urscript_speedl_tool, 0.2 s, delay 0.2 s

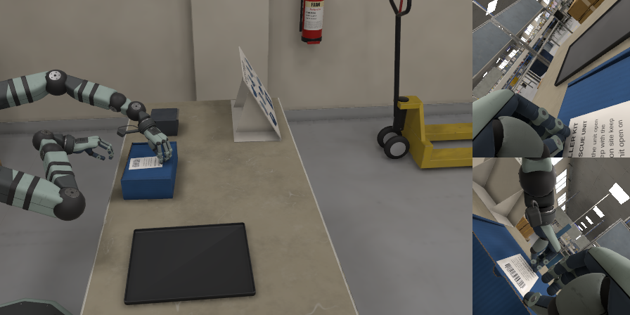R -449 842 1464, 50 85 18, 81 -53 25, 19, tips 23 29 104, 18 63 106, 3 58 107, -11 56 103. L -267 884 1510, 24 94 -24, -65 34 68, 0, tips 12 -39 100, 21 -43 106, 4 -41 105, -10 -42 102. Base. Camera 975, -1 50 86, 100 1 0

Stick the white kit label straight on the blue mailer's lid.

speedl(in_tool([0.000, 0.000, 0.000, 0.00, 0.00, 0.00]), a=5) # right
rq_move(182) # right
set_thumb([-0.052, 0.076, -0.058]) # right
set_index([0.001, 0.008, -0.004]) # right
set_middle([0.004, 0.034, -0.032]) # right
set_ring([-0.005, 0.077, -0.062]) # right
speedl(in_tool([0.000, 0.000, 0.000, 0.00, 0.00, 0.00]), a=5) # left
rq_move(255) # left
set_thumb([-0.007, -0.003, 0.003]) # left
set_index([0.000, 0.000, 0.000]) # left
set_middle([0.000, 0.000, 0.000]) # left
set_ring([0.000, 0.000, 0.000]) # left
set_base([0.000, 0.000, 0.00])
